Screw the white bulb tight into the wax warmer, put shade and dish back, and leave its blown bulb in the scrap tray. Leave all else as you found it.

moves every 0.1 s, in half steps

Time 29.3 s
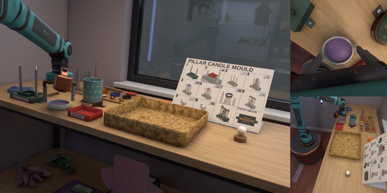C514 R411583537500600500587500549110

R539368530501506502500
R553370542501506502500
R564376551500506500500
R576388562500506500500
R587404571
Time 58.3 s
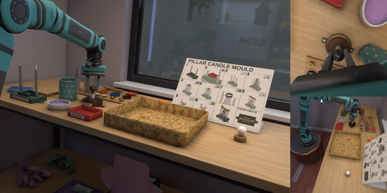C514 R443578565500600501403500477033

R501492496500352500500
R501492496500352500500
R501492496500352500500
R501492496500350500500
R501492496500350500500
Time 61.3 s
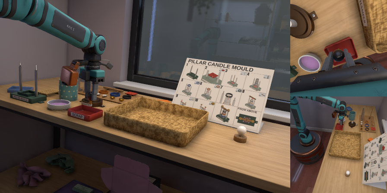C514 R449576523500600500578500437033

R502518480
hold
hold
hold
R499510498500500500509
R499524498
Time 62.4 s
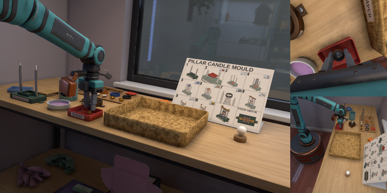C514 R448586521500600499577500436034

R473508468
R473514467
R473522468
R477526474
R483526478
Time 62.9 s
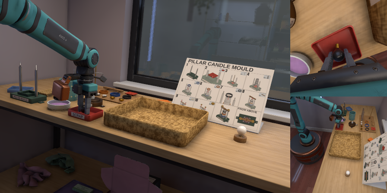C514 R443590514500600500577500436034

R489516485
R495508491500500500510
hold
hold
hold
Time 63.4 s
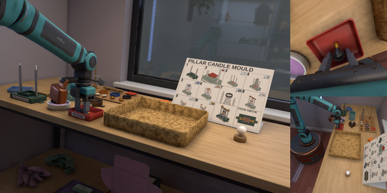C514 R442592513500600500577500436044

hold
hold
hold
R499484498500502500500
R499468498500504500500
R503440497500508500500
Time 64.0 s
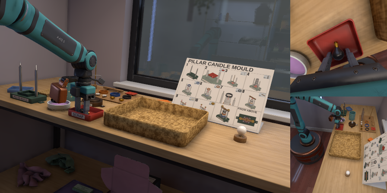C514 R442591513500600499576500435044

R513420496500512500500
R543412491500514500500
R577414486500514500510
R607430481500514500500
R625444478500514500500
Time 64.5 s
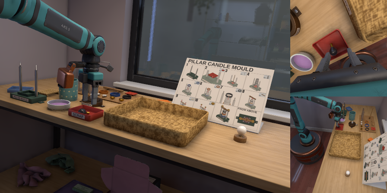C514 R452575511500600500570500429054

R633460475500514500500
R637468474500514500500
R640476473499514498500
R640482473499514498500
R640486473499514498500
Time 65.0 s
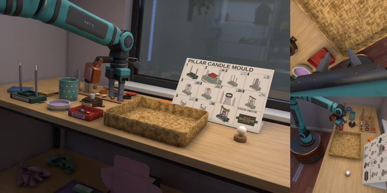C514 R479569506499600500563500422054

R641490475499514498500
R643492474499514498500
R643496474499514498500
R641498475499514498500
R641498475499516498500
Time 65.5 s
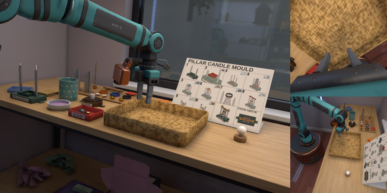C514 R505567502499600500556500417054

R639500475499516498500
R641500475499516498500
R639502475499516498500
R641502475499516498500
R639504475501516497500
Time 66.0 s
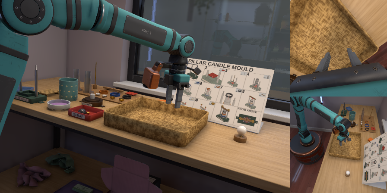C514 R537568497499600499545500411054

R639506475501516497500
R639508475499514498500
R639508475499514498500
R639510475500512500500
R638510474500512500500
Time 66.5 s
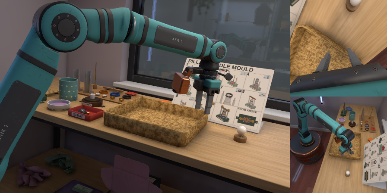C514 R566570492499600500536500407054

R638512474499512498500
R637514476499512498500
R631514476499514498500
R619516480499514498500
R593514482499512498500
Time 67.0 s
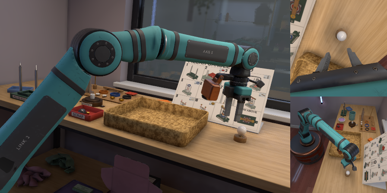C514 R593573487499600499528500404054

R565512488501508497500
R533506492
R515502495
R503498497500502500500
hold
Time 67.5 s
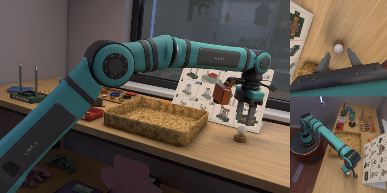C514 R602575486500600500524500403054

hold
hold
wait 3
R494496502
hold
hold
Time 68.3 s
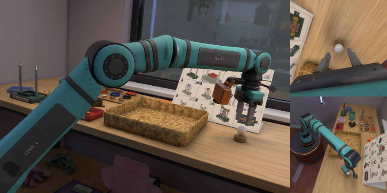C514 R602575486499600500524500403054

hold
hold
R497508499
R497520499
R497542499
R496554499
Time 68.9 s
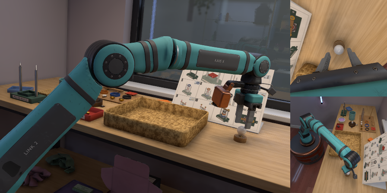C514 R602579486499600500524500403054

R496556499
R496544499
R497526499
hold
hold
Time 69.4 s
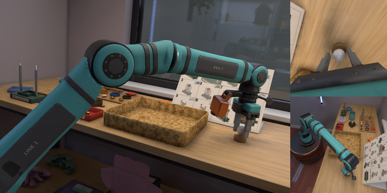C514 R601587486499600500524500403054

R497496499500500500469
hold
R498496501
hold
hold
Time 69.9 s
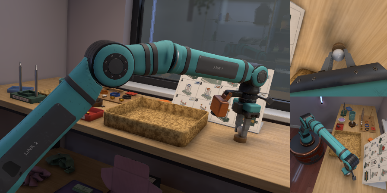C514 R602587486499600500524500403033

hold
R497484499
R496468499
R485442505499496498500
R468424512499492498500
R437418528499488498500
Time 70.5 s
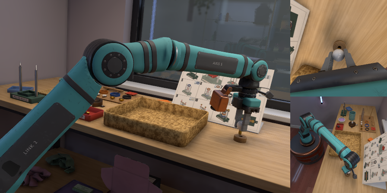C514 R600581487499600499525500403033

R411422543500486500500
R387436554500486500500
R376450560501484502500
R372462561501484502500
R370470561501484502500
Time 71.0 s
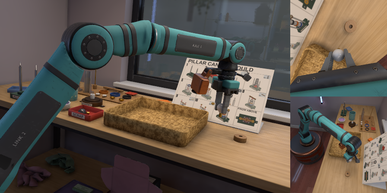C514 R579569497500600499535499406033

R369474564502484499500
R367478563502484499500
R367480563500482500500
R367484563501482502500
R367486564501482502500
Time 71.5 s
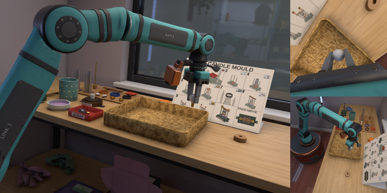C514 R553565510500600499546499411033

R367488564500482500500
R367490564500480500500
R367492563500480500500
R367494563501480502500
R367494563501480502500
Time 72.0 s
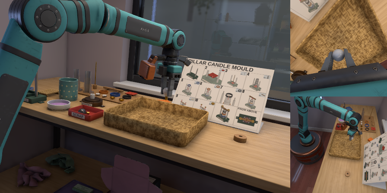C514 R527563523500600499557499418033

R367496564501478502500
R367496564502478499500
R365500565502478499500
R365498563502478499500
R367502563501478502500
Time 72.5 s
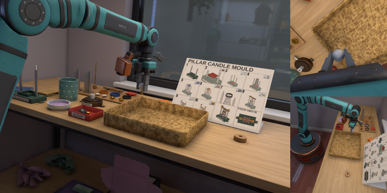C514 R500563536501600500569499427033

R367502563501480502500
R367504563501482502500
R367504563501482502500
R367506564500482500500
R369510564500480500500
